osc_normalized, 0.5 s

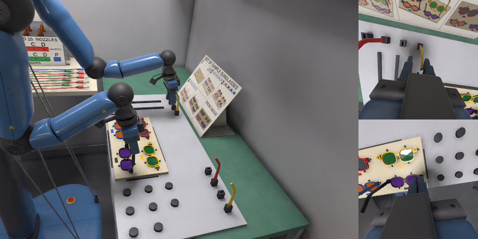R 373 -220 929, 21 0 -98, -1 -100 0, 7. L 623 158 903, 21 0 -98, 0 -100 0, 30. Base. Camera 253 -875 1503, 32 78 -54, 95 -30 13

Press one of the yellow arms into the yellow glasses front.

[-0.049, -0.014, -0.076, 0.003, -0.006, -0.007, 1.00, 0.214, -0.006, -0.065, 0.001, 0.005, 0.000, 1.00, 0.000, 0.000, 0.000]
